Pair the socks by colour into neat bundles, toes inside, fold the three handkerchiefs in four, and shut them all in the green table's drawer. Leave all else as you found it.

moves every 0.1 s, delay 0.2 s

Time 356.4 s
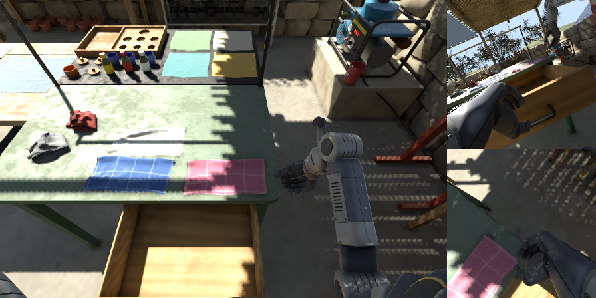C552 R545652342426566512567573513023t515528624i521566625m504566625r488566622l473568609e568630260 L467680243531582548500550413034t515478625i521428625m504428625r488429622l473426609e409588185 E500552

L500487529e491500506
L500491539e495505506
L500492545
L500492545
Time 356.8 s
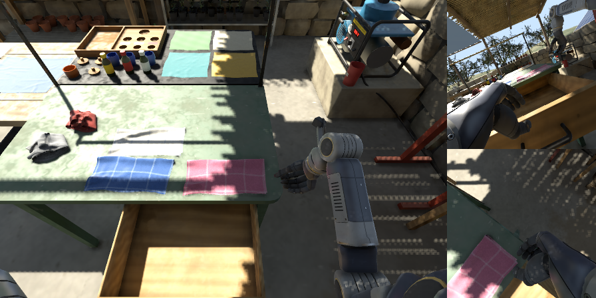C552 R545652342426566512567573513023t515528624i521566625m504566625r488566622l473568609e568630260 L466670254531580551500554416034t515478625i521428625m504428625r488429622l473426609e404585188 E500552

L501492543
L501491540
L502491539e506514504
L503491537
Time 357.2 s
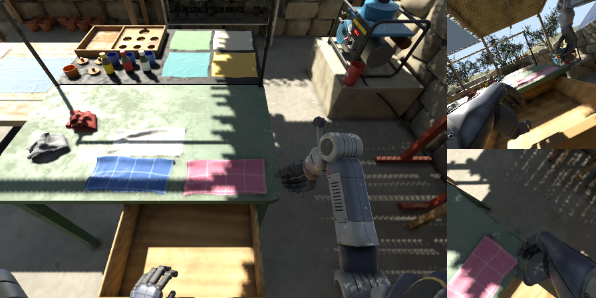C552 R545652342426566512567573513023t515528624i521566625m504566625r488566622l473568609e568630260 L466666274531580551500554416034t515478625i521428625m504428625r488429622l473426609e405590189 E500552

L503491536
L503491535
L504492533
L505492531
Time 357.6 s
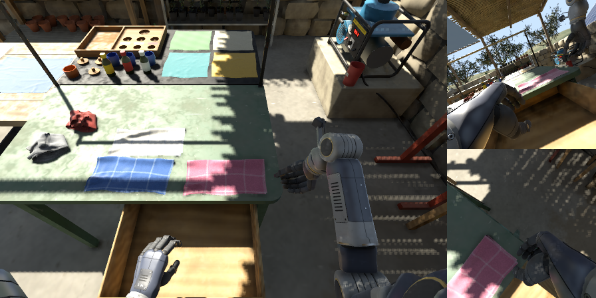C552 R545652342426566512567573513023t515528624i521566625m504566625r488566622l473568609e568631260 L467663289531580551500554416034t515478625i521428625m504428625r488429622l473426609e409596190 E500552

L505492529
L504493526
L504494523
L503494520
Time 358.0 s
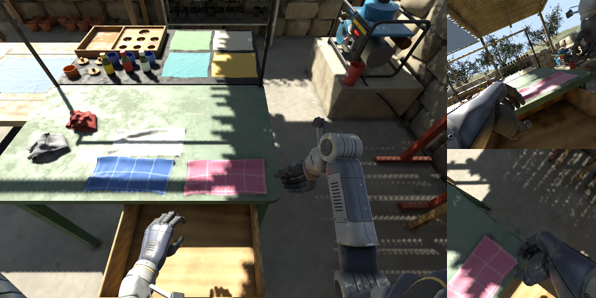C552 R545652341426566512567573513023t515528624i521566625m504566625r488566622l473568609e568631260 L469660305531580552500554416034t515478625i521428625m504428625r488429622l473426609e422607192 E500552

L503495517
L502497509
hold
hold
